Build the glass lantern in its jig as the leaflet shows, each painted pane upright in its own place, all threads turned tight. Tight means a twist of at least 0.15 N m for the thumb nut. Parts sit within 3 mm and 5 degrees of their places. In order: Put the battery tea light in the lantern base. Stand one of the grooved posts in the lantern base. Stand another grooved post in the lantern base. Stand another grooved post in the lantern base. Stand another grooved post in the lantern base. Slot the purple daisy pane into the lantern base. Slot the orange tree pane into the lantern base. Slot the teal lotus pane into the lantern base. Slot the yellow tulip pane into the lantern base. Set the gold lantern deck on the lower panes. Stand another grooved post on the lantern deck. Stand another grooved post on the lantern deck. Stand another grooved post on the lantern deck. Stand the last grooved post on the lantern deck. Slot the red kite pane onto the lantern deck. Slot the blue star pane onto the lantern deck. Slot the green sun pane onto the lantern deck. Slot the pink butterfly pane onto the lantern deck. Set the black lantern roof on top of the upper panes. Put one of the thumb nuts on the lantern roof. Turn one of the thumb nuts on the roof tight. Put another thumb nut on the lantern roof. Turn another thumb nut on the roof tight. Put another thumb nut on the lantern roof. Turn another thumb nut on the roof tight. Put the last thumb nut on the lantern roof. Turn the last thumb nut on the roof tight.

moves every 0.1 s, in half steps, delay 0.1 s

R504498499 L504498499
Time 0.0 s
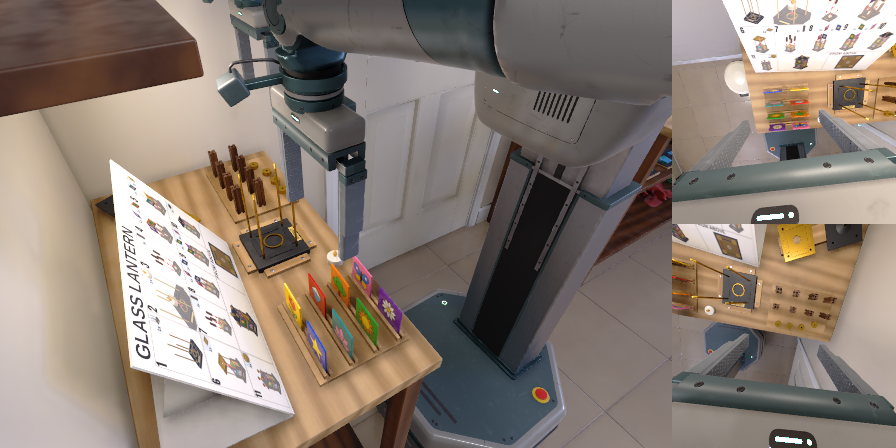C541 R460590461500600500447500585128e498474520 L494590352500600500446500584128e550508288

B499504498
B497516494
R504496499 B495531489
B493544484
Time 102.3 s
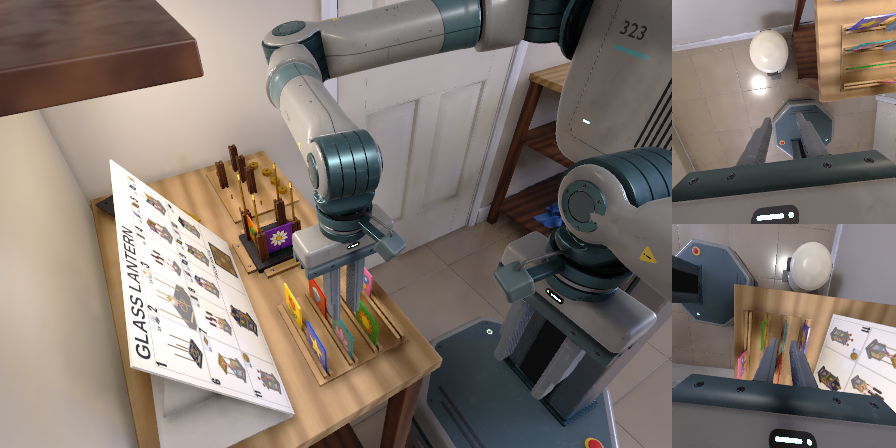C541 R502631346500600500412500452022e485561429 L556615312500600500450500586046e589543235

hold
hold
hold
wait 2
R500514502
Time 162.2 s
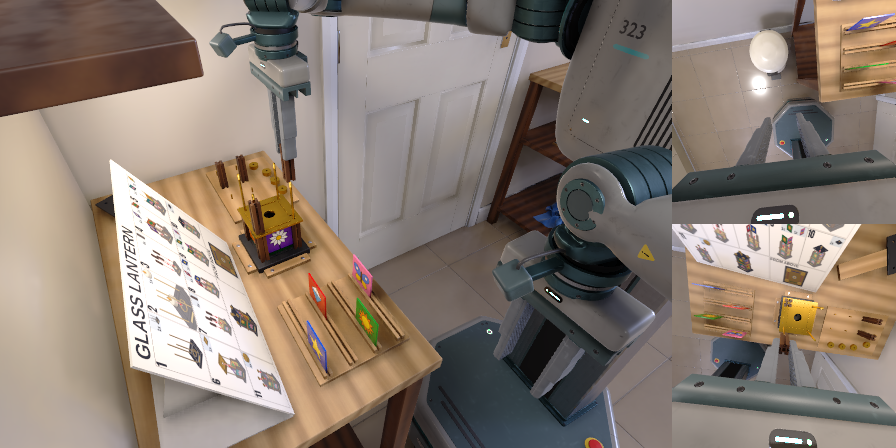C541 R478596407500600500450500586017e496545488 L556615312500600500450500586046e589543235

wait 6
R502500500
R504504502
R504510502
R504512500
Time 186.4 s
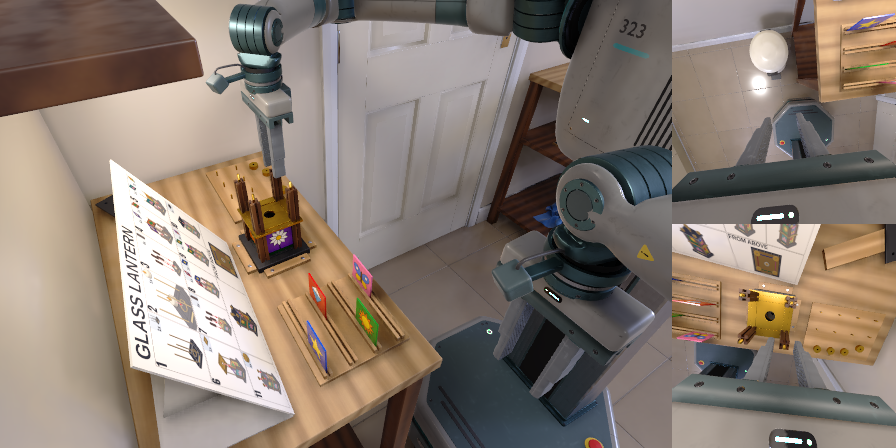C541 R469611422500600502451498587036e503549498 L556615312500600500450501586046e589543235

R525470446500542500500e471492459
R527488440500548500500
R527496438498550500500
R527496438498550500500
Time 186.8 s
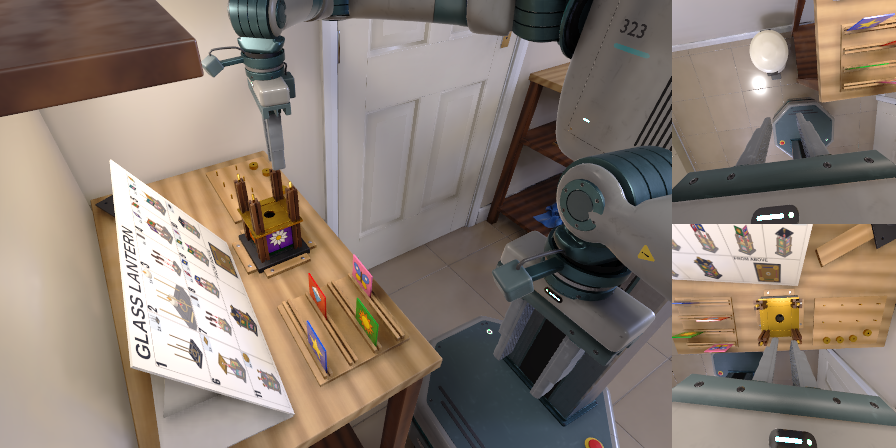C541 R472606414500600502473498596022e499548491 L556615312500600500450501586046e589543235

R529496438498550500500
R529498438500548500500
R529498438500548500500
R527500438498550500500
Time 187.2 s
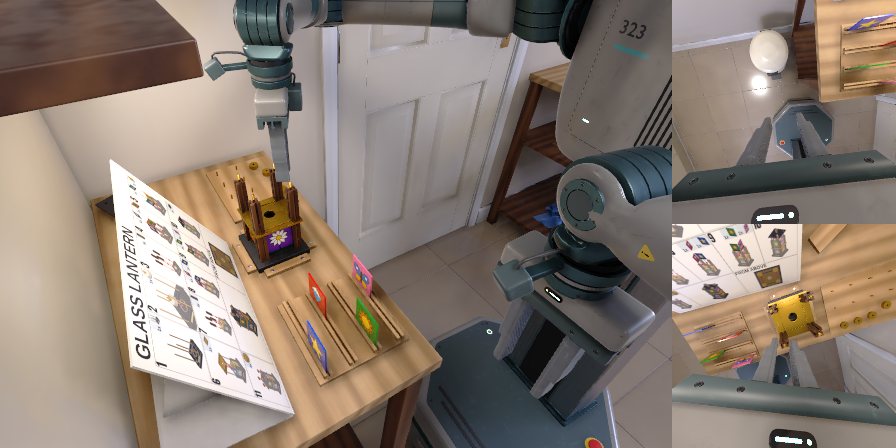C541 R477606403501600502502498600022e494550483 L556615312500600500450501586046e589543235

R527502438498550500500
R527510438498550500500
R527520438500550500500
R527528438500550500500
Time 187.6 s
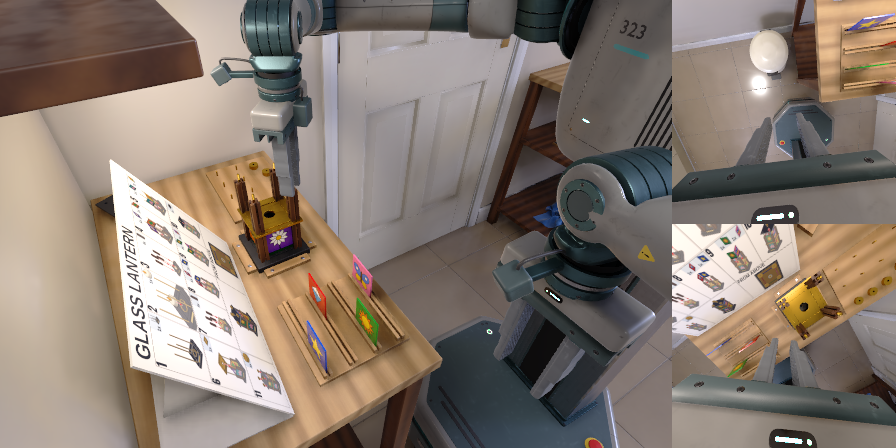C541 R481607393501600501531499595022e491552475 L556615312500600500450501586046e589543235

R527534438498550502500e483518442
R527538438498550502500e485520443
R527538438498550502500e487526443
R529538438498550500500
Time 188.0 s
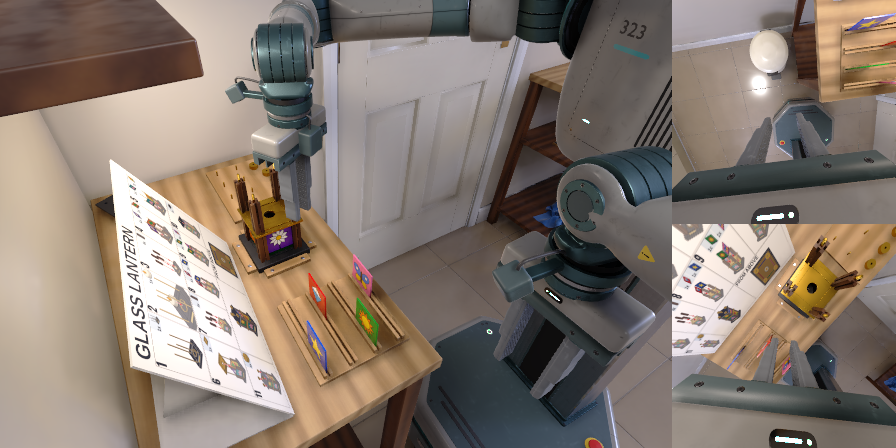C541 R485613383501600500557499582022e488556465 L556615312500600500450500586046e589543235

R527538438498550500500
R527538440500548500500
R525540442500546502500
R522546452500538502500
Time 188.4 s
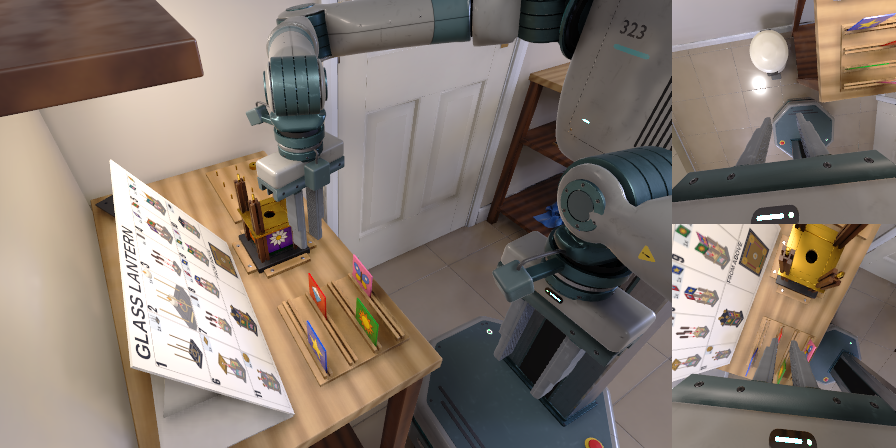C541 R489620372501600500578499563022e486561455 L556615312500600500450500586046e589543235

R517554465500528502500
R512556481498516500500
R507552491498508500500
R502536498
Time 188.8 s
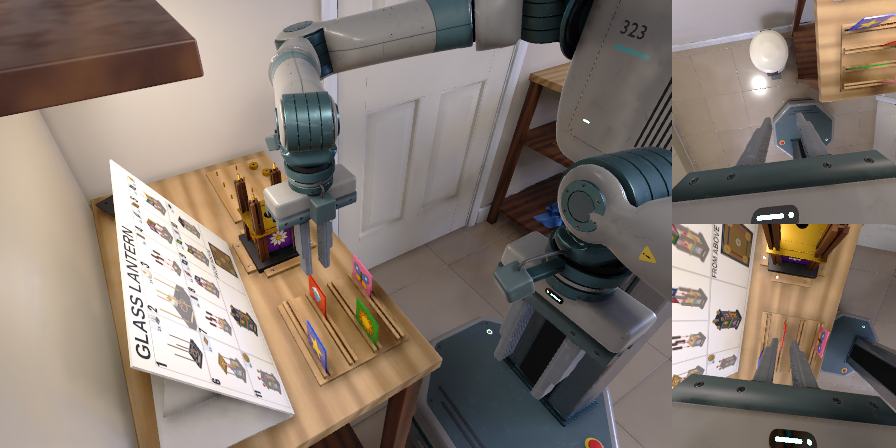C541 R491629366500600500587500550022e487567451 L556615312500600500450500586046e589543235

R502518500
hold
hold
hold
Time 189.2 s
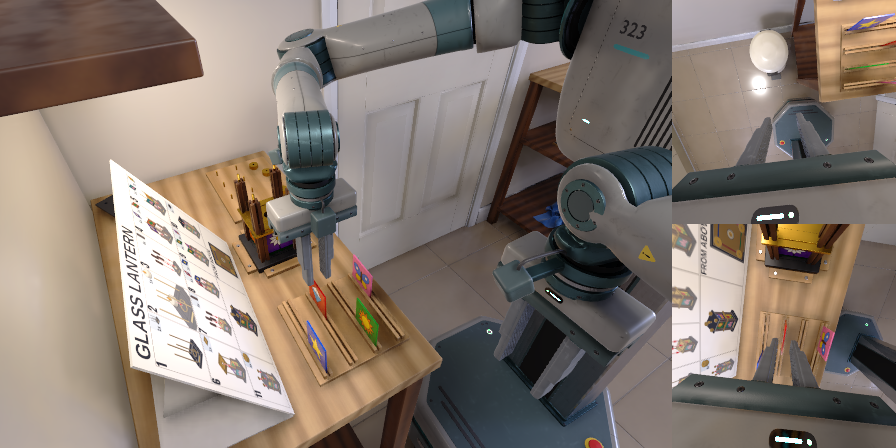C541 R491633366500600500587500549022e488569451 L556615312500600500450500586046e589543235

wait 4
R500498502
hold
hold
hold
R502516500
R502534502
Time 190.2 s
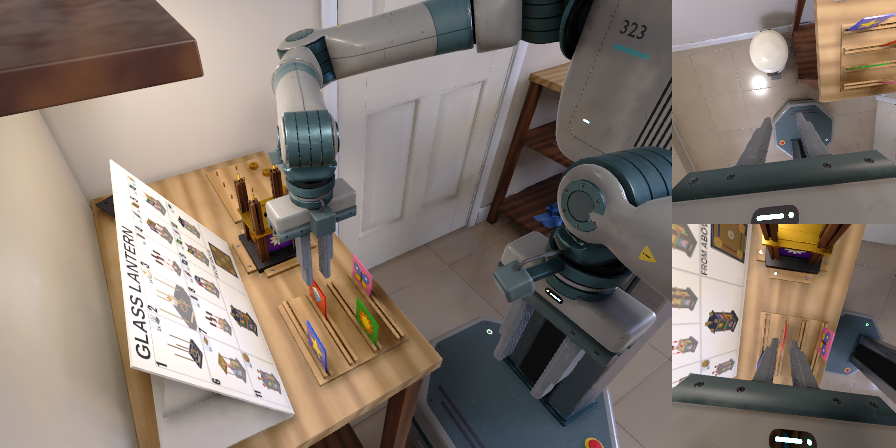C541 R491633366500600499587500549022e488569451 L556615312500600500450500586046e589543235

R502544502
R502542502
R502528502
R502514500
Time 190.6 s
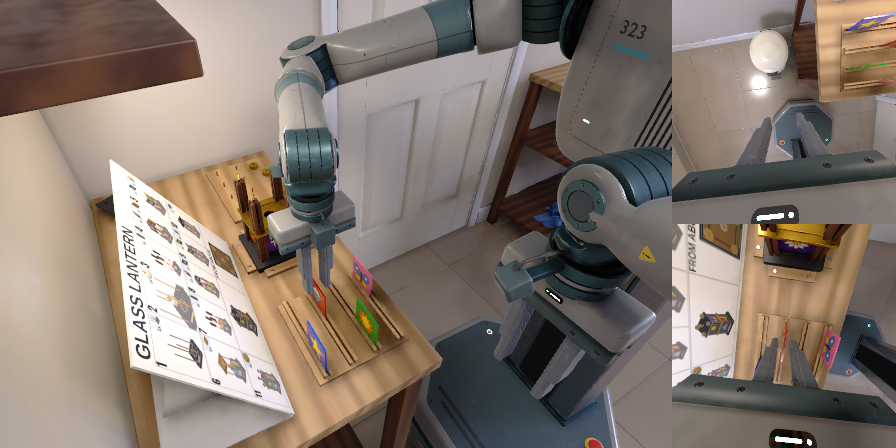C541 R491640367500600500587500549022e489573452 L556615312500600500450500586046e589543235

hold
hold
hold
R502498500500502500478
hold
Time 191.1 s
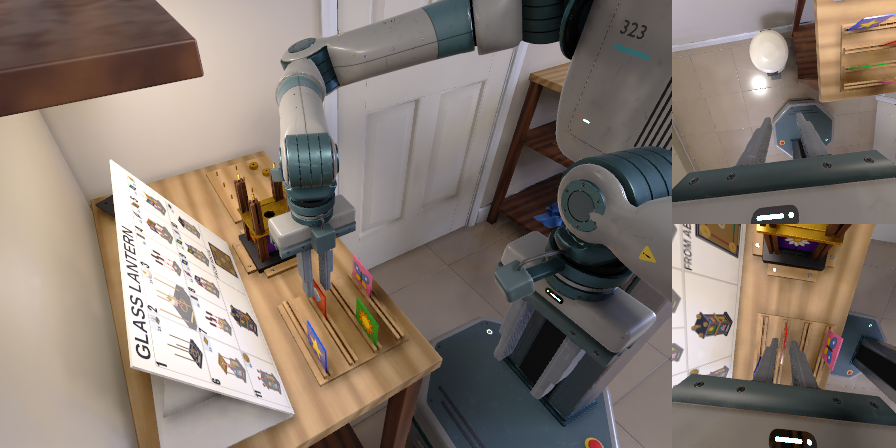C541 R491641366500600500587500549022e489573451 L556615312500600500450500586046e589543235

hold
hold
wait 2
R502474502e494482496
R502448502e490468495
